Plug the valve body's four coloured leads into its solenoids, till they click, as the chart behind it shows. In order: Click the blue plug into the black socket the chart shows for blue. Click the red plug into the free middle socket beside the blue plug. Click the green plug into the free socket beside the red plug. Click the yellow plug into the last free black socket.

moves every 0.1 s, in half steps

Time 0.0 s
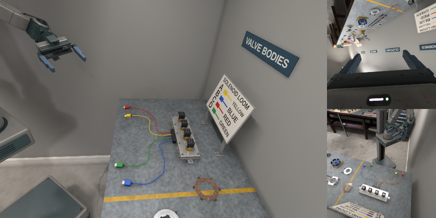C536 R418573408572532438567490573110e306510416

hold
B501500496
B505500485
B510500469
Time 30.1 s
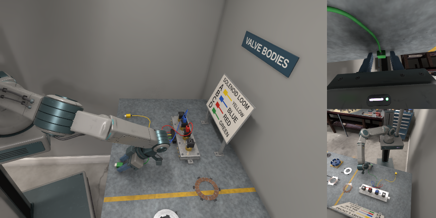C536 R464669370429571501499500400044e437579343

hold
R498504501501500502500
hold
hold
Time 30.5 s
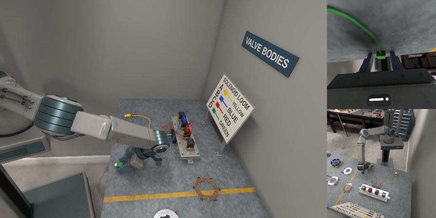C536 R464669370429570501499500400044e437580343

hold
R498504501502502499460
R498504501502502499460
R497504503502500499466
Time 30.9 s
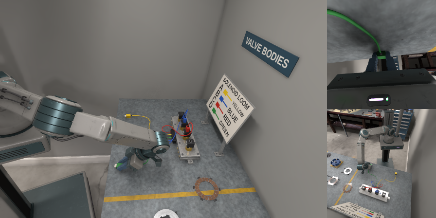C536 R464669370429570501498500400021e437579343

hold
hold
hold
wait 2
R500484504502500495500
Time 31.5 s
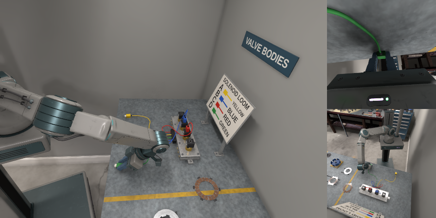C536 R464669370429571501499499400021e437579343

R502464506503500486500
R513442505504500474500
R522434506505500465500e457434464
R537430511505500459500e455438465
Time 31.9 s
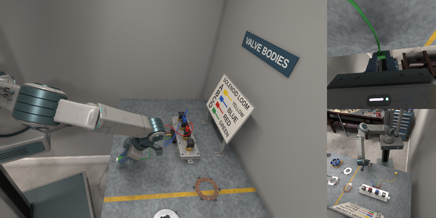C536 R467658371444583503499502400021e431568339

R545434514504500457500
R553438519505500459500
R559444523505498459500
R566448524504498457500
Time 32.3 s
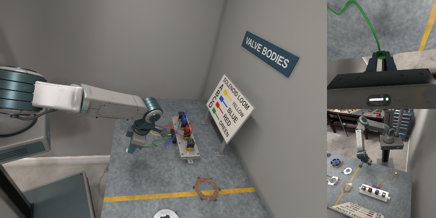C536 R478646375470595505501505400021e424557335

R567452526502498458500
R572458526502498458500
R574462528502498458500
R576464527502500458500
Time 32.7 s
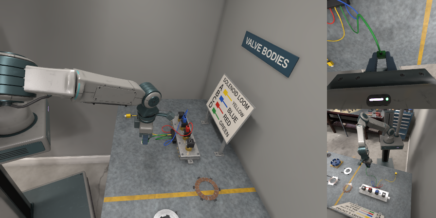C536 R493638380499600506504506400021e421550337

R577466529502500458500
R580472530502498458500
R581476529502498458500
R583482528502498458500
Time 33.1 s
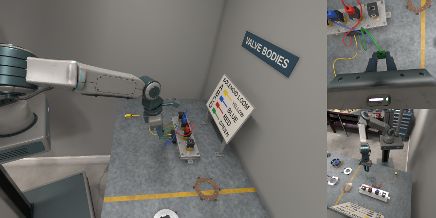C536 R509633386528596507506506400021e421547340

R582486526499498457500
R584494526499498457500
R584500524499500457500e520490544
R582512520499500457500
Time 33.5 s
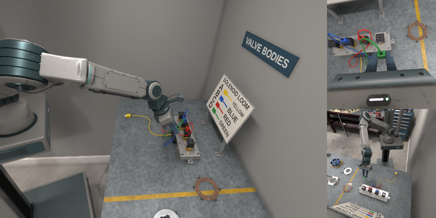C536 R526632391554584507509503400021e425546346

R577522518500500459500
R566534512500498463500e533530523
R554540506500500468500e533556495
R544540501500500478500
